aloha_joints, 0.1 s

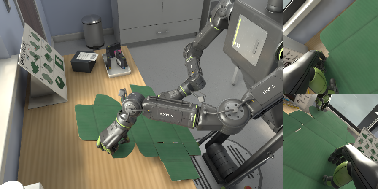R joints 16 26 -64 116 -30 -75 73, 414 -49 820, 38 4 -92, 92 -1 38, 43, tips 15 16 125, 21 73 125, 4 75 125, -12 74 122, -27 76 109. L joints 71 15 -70 51 50 -67 37, 667 127 904, -15 0 -99, -99 -1 15, 25, tips 16 -20 106, 16 -76 108, 6 -44 74, -10 -40 66, -22 -39 60. Torso joints 456. Base. Camera 723 672 1641, -21 -72 -66, -96 29 -1
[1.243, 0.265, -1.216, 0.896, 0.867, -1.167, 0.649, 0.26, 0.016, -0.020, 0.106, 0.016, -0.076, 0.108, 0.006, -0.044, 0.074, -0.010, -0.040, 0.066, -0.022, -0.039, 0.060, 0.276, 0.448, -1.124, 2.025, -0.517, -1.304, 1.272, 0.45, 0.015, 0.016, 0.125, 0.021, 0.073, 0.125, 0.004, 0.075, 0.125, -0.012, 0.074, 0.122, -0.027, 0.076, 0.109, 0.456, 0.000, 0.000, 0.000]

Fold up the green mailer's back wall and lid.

[1.225, 0.307, -1.221, 0.999, 0.840, -1.174, 0.699, 0.25, 0.016, -0.020, 0.106, 0.016, -0.073, 0.107, 0.006, -0.044, 0.075, -0.010, -0.040, 0.066, -0.021, -0.039, 0.060, 0.327, 0.424, -1.071, 1.997, -0.315, -1.356, 1.186, 0.29, 0.016, 0.021, 0.125, 0.021, 0.069, 0.125, 0.004, 0.071, 0.125, -0.012, 0.069, 0.122, -0.027, 0.071, 0.109, 0.455, 0.000, 0.000, 0.000]
